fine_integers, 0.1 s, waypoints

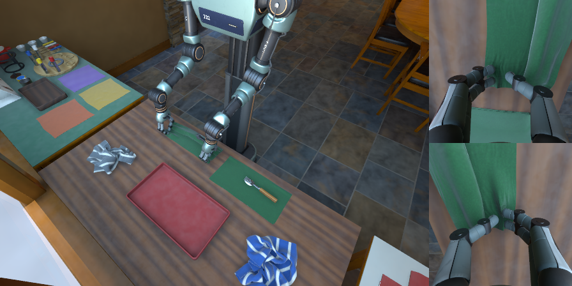R 410 -158 796, 4 11 -99, 100 -1 4, 7, tips 0 -12 143, 12 11 145, -12 13 145. L 413 143 798, 4 -15 -99, -100 0 -4, 17, tips 0 17 145, 12 -17 146, -12 -16 146. Base. Camera 897 564 1724, -49 -38 -78, -61 79 0
40993,-15823,79615,-21887,-21796,-1582,666,0,-1205,14293,1152,1064,14450,-1151,1277,14464,41342,14263,79765,21576,-21714,2042,1653,0,1694,14489,1152,-1706,14619,-1151,-1633,14602,0,0,0

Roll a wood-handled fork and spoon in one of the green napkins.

40863,-15780,79588,-21886,-21795,-1576,1715,0,-1706,14507,1151,1598,14595,-1152,1611,14614,41121,14295,79538,21567,-21712,2054,1887,0,1881,14552,1151,-1848,14648,-1152,-1870,14673,-64,36,-1
